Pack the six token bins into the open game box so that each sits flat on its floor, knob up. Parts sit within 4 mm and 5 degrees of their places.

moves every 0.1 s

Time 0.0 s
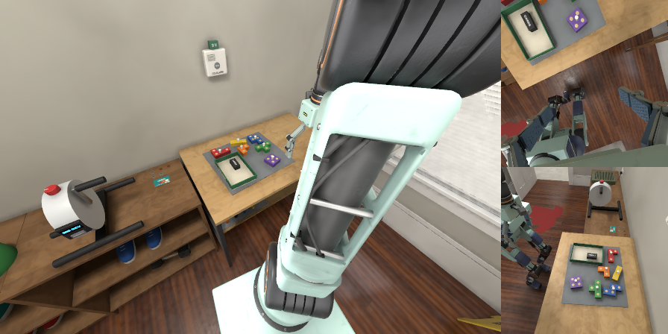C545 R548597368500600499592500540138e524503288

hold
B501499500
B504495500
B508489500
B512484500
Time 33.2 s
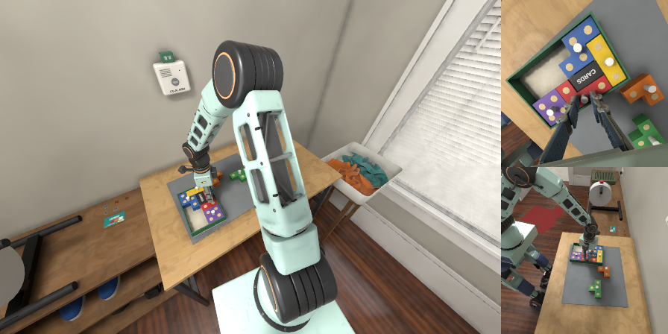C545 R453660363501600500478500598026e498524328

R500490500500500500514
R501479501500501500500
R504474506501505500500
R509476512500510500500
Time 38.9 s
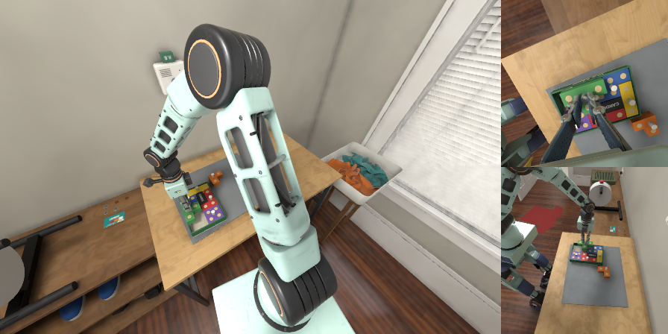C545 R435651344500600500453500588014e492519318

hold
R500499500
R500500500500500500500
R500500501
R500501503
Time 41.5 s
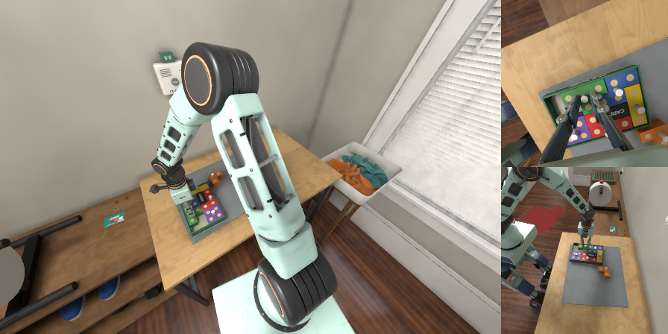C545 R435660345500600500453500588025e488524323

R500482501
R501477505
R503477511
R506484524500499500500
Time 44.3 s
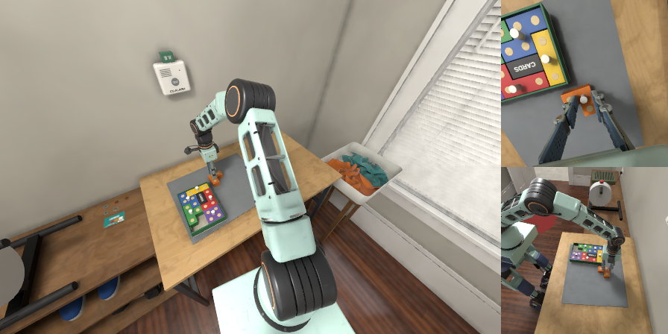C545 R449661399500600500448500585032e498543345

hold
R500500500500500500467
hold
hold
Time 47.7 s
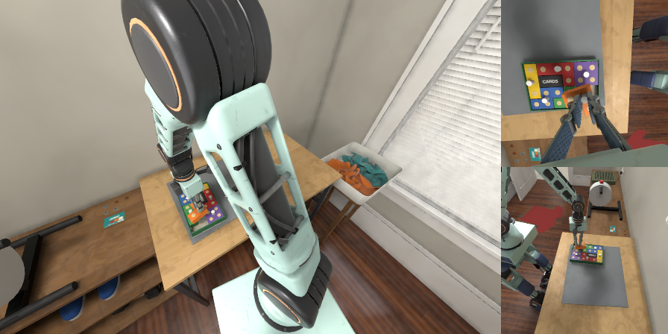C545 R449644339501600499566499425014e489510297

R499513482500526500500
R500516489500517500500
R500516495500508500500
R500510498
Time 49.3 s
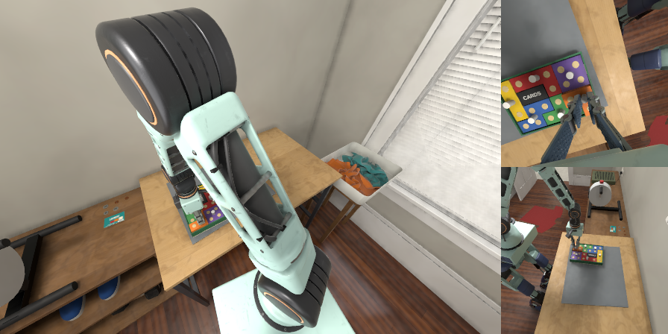C545 R449657334502600499548499412014e481514298

R500510500
R501507500
R500504500
R500502500
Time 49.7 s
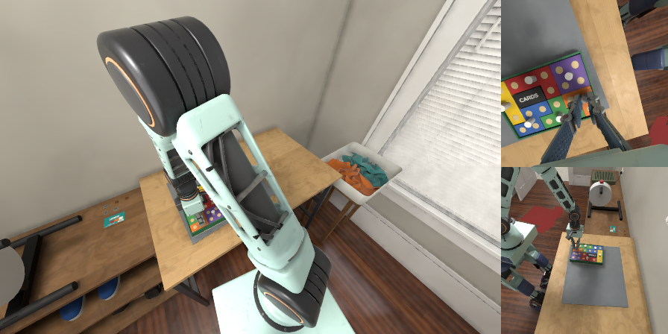C545 R449660334501600500548499412014e479516300

hold
hold
R500501500500500500512
hold
hold
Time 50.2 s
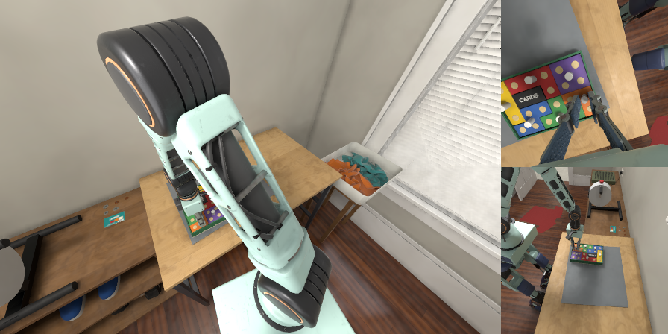C545 R449660334501600500548499412025e479516300

hold
hold
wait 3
R500491500500500500540
R500480500500500500540
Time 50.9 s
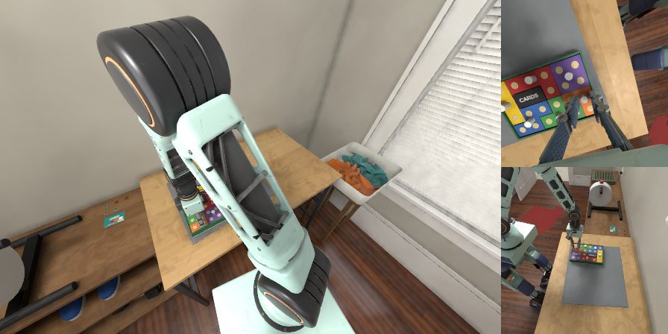C545 R449659334501600499548499412028e480515299

R499467503500500501540
R498458507500500501540
R496453512500500500540
R495454516500500500540
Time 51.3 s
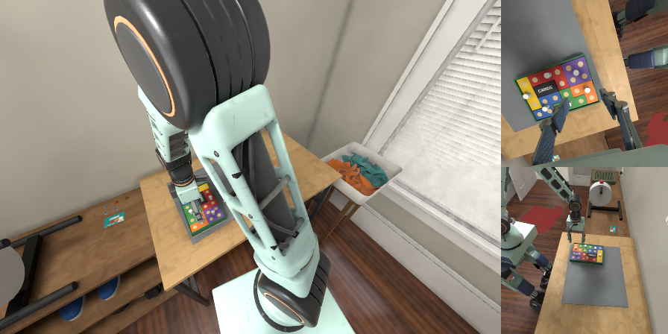C545 R448642337500600500547500412078e489509293

R495458518500500500540
R496463516500500500540
R496473512500500500531
R497483508
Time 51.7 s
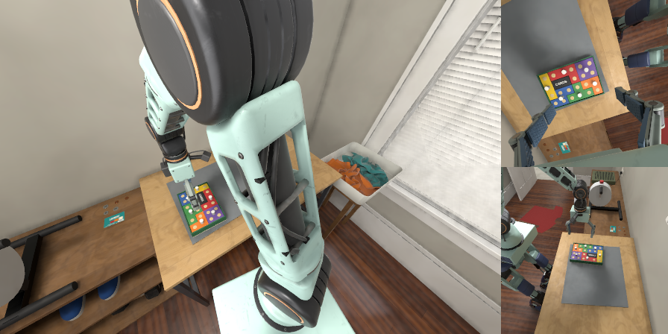C545 R446626343500600500548500412135e495507290

R499492504
R500498502
R500500500
hold
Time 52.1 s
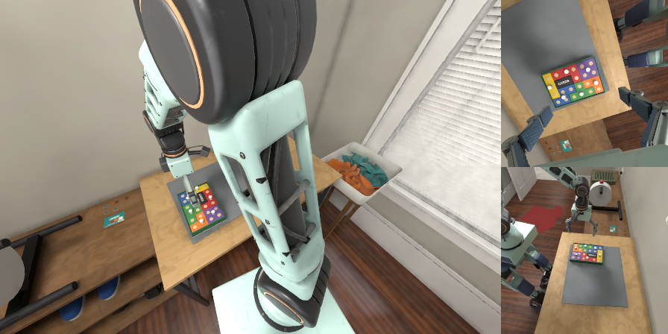C545 R446623344500600500548500412138e496506290

hold
hold
hold
hold
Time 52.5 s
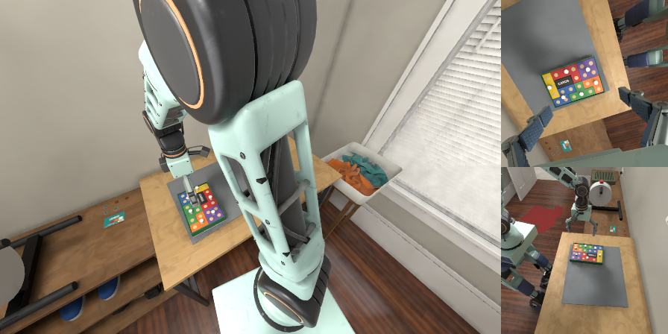C545 R446623344500600500548500412138e496506290

hold
hold
hold
hold
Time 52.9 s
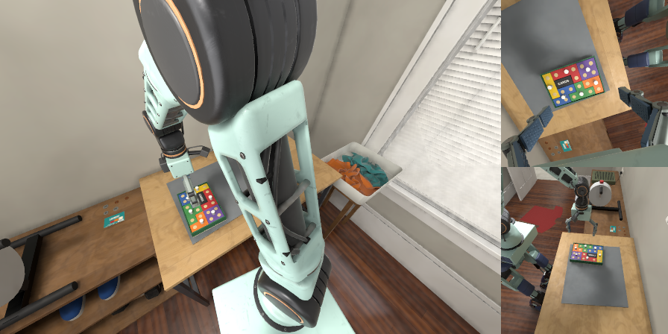C545 R446623344500600500548500412138e496506290

done
